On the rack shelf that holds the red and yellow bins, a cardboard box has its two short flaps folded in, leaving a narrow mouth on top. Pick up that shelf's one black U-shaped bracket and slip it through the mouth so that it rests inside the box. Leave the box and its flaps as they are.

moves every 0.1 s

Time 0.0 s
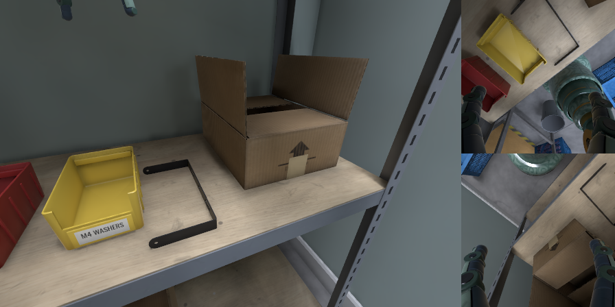C527 R532482302500600500407500537083t500451596i500549597e582448266 L463490319500600500593500463083t500550596i500451597e410458287

R501499499 L500499499t500499500i500501500
L503502499500504500500t500490500i500512500
R500500498 L506506501501509500500t500488500
L510511504502518499500t500489500i500511500
L515517506503527498500t500492499i500510499
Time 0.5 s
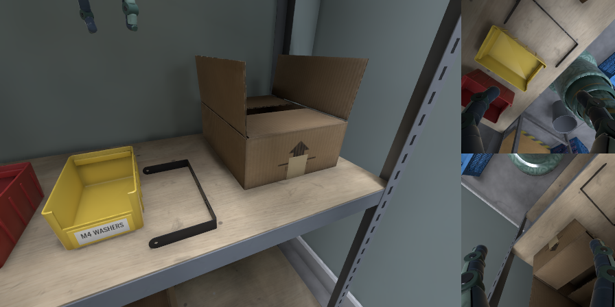C527 R532482302500600500407500536083t500451596i500549597e582448266 L466494321501600502584500445064t500537597i500463597e411458288

L518520507503533498500t500494500i500511500
L518521507503535498500t500495500i500511500
L516521507503535498500t500495500i500512500
L515520507503535498500t500494500i500512500
L513518508503535497500t500493500i500505500
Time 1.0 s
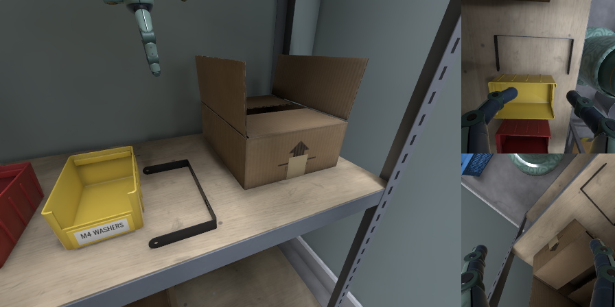C527 R532482302500600500407500536083t500451596i500549597e582448266 L475506326507600504532502405039t500529596i500479597e416458294

L511518507502536497500t500492500i500505500
L510517507502536497500t500492500i500504500
L509516507502535497500t500496499i500508498
L508516508501535497500t500486496i500523491
L507515508500535497500t500495499i500507498e511503510
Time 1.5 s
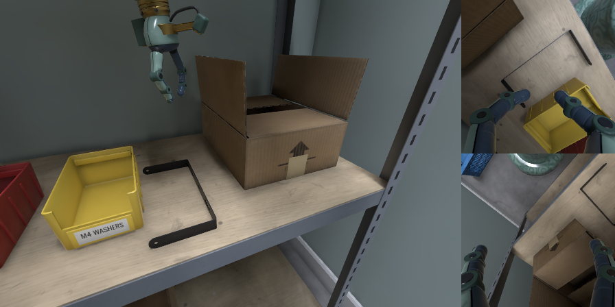C527 R532482302500600500407500536083t500451596i500549597e582448266 L480515331514599499466504406012t500516595i500493593e420462298

L507514507500535497500t500484495i500517492e512501510
L506514506499536497500t500503502i500488504
L506513506498536497500
L505512506498535497500
L504510505498529497500
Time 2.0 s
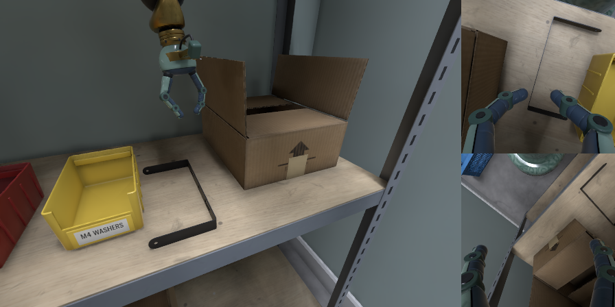C527 R532482302500600500407500536083t500451596i500549597e582448266 L483523335516598486416505446020t500516596i500485596e426464304

L502506502499520498500
L501502500500511499500
L501500499500504500500
hold
hold
L500499499
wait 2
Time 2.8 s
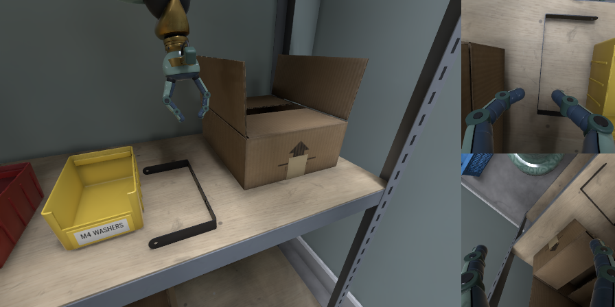C527 R532482302500600500407500536083t500451596i500549597e582448266 L483524335515597483409506459022t500517596i500484596e428466305

L500498498
hold
hold
hold
R501502499e500511504 L501502498e501508502
R501509499e501528509 L501510498e498527502
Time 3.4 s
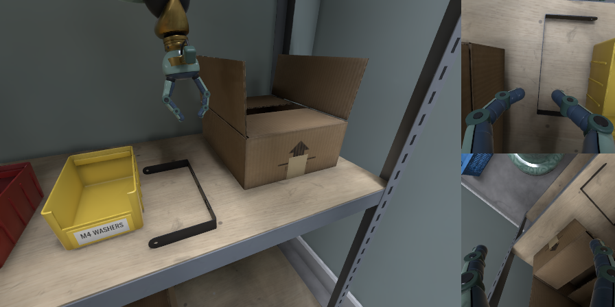C527 R532482302500600500407500536083t500450596i500549597e582450267 L483525335515597483409506459022t500517596i500484596e428467305

R501518499e501541512 L501518499e497544502
R500523499e500546513 L500523500e497550501
R500526499e500546512 L500525499500500500500e499548501
R500525498e500542510 L500525498e500544501
R501521498e499538509 L500521499e501541501
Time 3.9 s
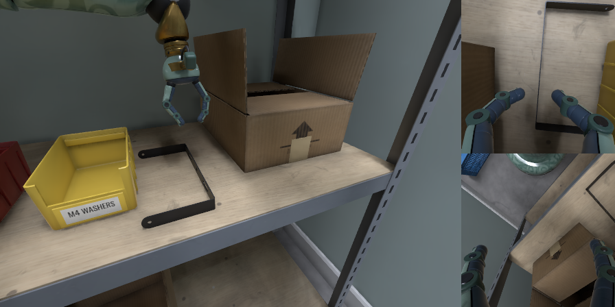C527 R527485305500600500407500537083t500450596i500549597e578464274 L479528338514597482409506460022t500517596i500484596e422481308

R501515498e497532509 L500514499e501537501
Re497521507 Le503528501
hold
R500499498
hold
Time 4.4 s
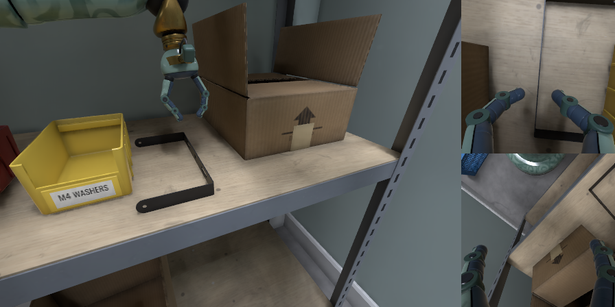C528 R530483300500600500407500537083t500450596i500549597e580467272 L482526333514597482409506460022t500517596i500484596e425487304

hold
hold
Le502497502
Le501488503
Le500483503
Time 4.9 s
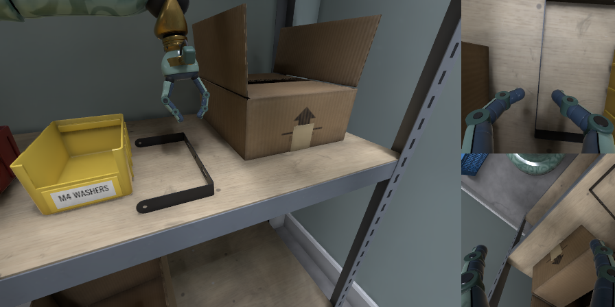C528 R531484300500600500407500537083t500450596i500549597e580467272 L483526333514597482409506460022t500517596i500484596e425485304

Le502482504
Le502484503
Le503483503
Le502482502
Le504483503
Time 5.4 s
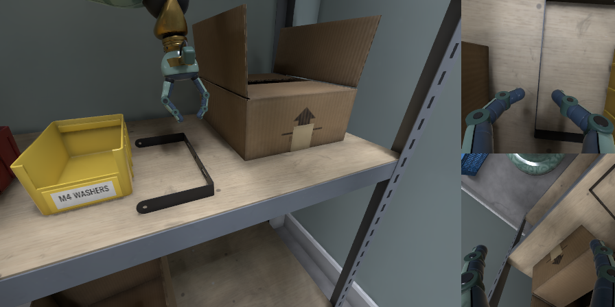C528 R531484300500600500407500537083t500450596i500549597e580467272 L482527333514597482409506460022t500517596i500484596e425475305

Le505482503
Le506483503
hold
hold
hold
hold
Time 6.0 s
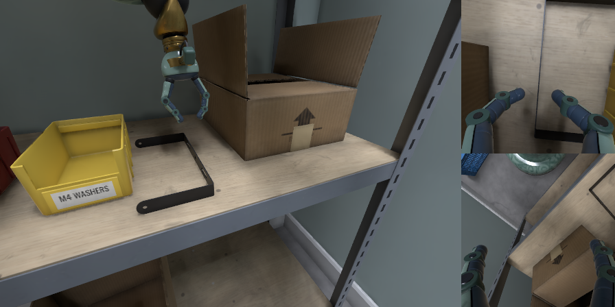C528 R530484300500600500407500537083t500450596i500549597e580467272 L482527333514597482409506460022t500517596i500484596e426469305

L500506498501500500500t500499500i500501500
L500515497t500494498i500508498
L500524496501500499500t500496500i500503500
L500529496t500495499i500507498
L501529497t500501501i500498501e507509505
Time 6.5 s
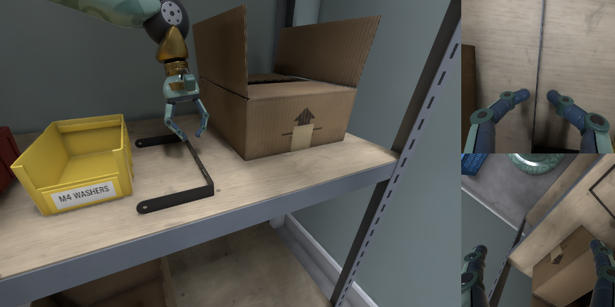C528 R530484300500600500407500537083t500450596i500549597e580467272 L482537332515597483409507460013t500512596i500488596e426473306

L502525497t500495499i500508498e509508506
L502516497t500501501i500498502e508506505
L501509498i500498501
Lt500503501
L501500499
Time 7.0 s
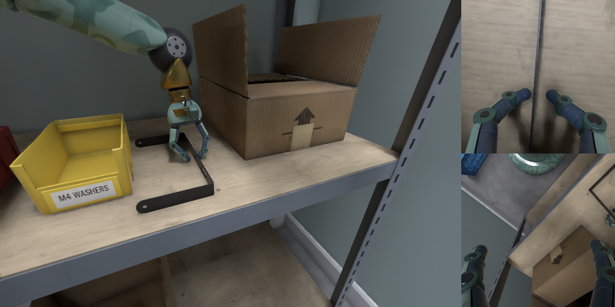C528 R530484300500600500407500537083t500450596i500549597e580467272 L483545332515597483409507460013t500512596i500488597e429475307

hold
Lt500495500i500505500
hold
Lt500495500
Lt500495500i500505500
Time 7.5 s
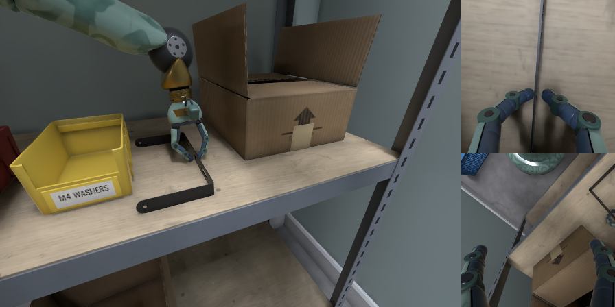C528 R530484300500600500407500537083t500450596i500549597e580467272 L483545332515597484409508460005t500508597i500492597e429475307

Lt500495500i500505500
Lt500495500i500505500
Lt500499499i500502499
Lt500494497i500509495
Lt500489493i500517489
Lt500487492i500520488
Lt500491495i500514493
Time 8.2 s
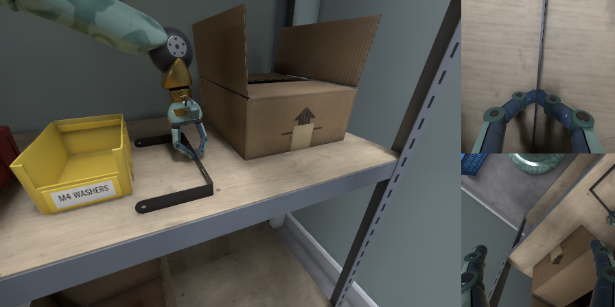C528 R530484300500600500407500537083t500450596i500549597e580467272 L483545332515597484409508460000t500502595i500498595e429475307

L501495499t500490495i500514493
L502487499t500489494i500515491
L503475500t500487492i500517489
L504462501
L505453502501499500500
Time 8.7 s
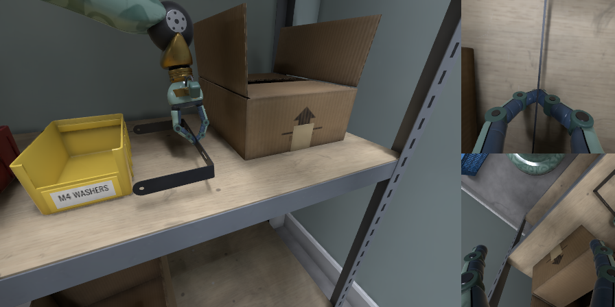C528 R530484300500600500407500537083t500450596i500549597e580467272 L484535332515597484409508460000t500502595i500498595e427471306

L505449502501497500500
L505447501500495499500e499480496
L504445502501491498500e499480496
L503445502501488498500e500481496
L503446502501486498500
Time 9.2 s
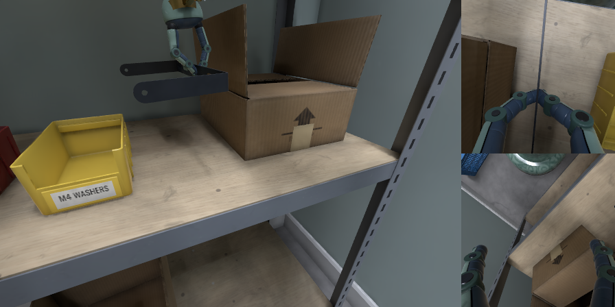C528 R530484300500600500407500537083t500450596i500549597e580467272 L486506334520597488415511448000t500502595i500498595e425461304

L504446503502482497500
L505446504503479497500
L507453506503477497500
L510465508504475496500e508483499
L514475512505474497500e512484501
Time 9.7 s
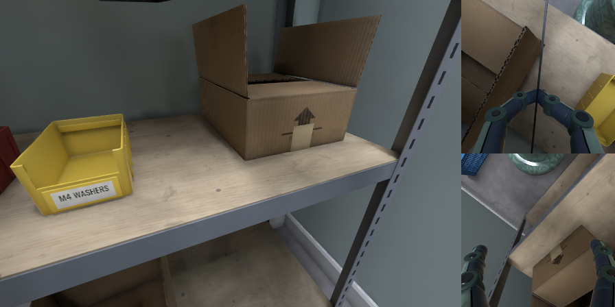C528 R531484300500600500407500537083t500450596i500549597e580467272 L490480338528596503444519420000t500502595i500498595e427452302

L517482517506473498500e517485504
L520487522506473498500
L522489524506473499500
L524491526507474499500
L526492528507474500500
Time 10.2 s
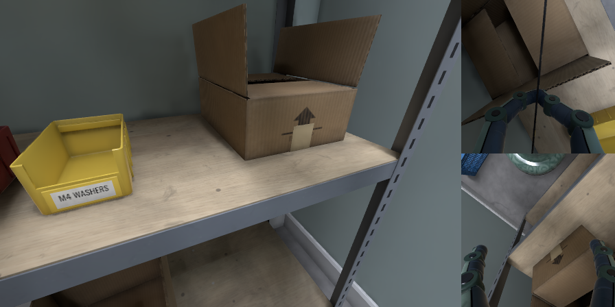C528 R531484300500600500407500537083t500450596i500549597e580467272 L501473351523593527490530405000t500502595i500498595e439445305

L526494529507473500500
L527495530507473500500e549492507
L525496528506476500500e549496505
L521498523506481500500e544501504
L513499514504488500500
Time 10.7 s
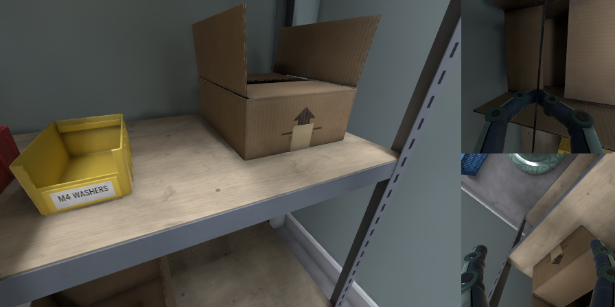C527 R532479301500600500407500537083t500450596i500549597e582463274 L515467369506589545533541415000t500502595i500498595e464437309

L505499505502495500500
hold
L499499498500500500500
hold
L501499500502500501500
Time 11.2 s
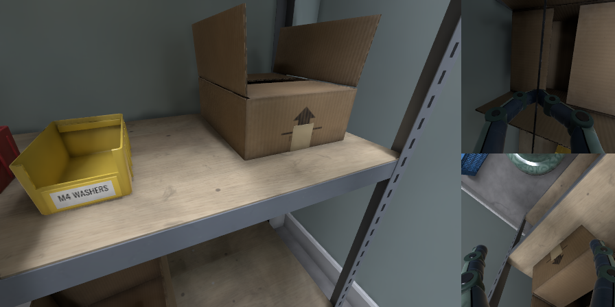C528 R530484300500600500407500537083t500450596i500549597e580467272 L515471369504589546536542417000t500502595i500498595e466442308

L502499503505500501500
L504500507508500502500
L506503512513501504500
L507507514516501506500
L506511514517500506500
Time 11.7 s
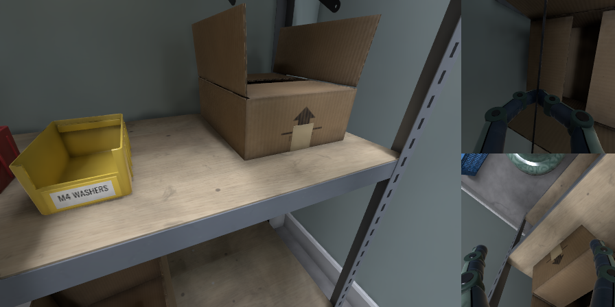C527 R532479301500600500407500537083t500450596i500549597e582463274 L519468377499578562533559426000t500502595i500498595e470438310

L505518512517500506500
L502528510517501506500e504517508
L499534509514500505500e501525511
L496538508511500504500e501528512
L494534512508500503500e501529510
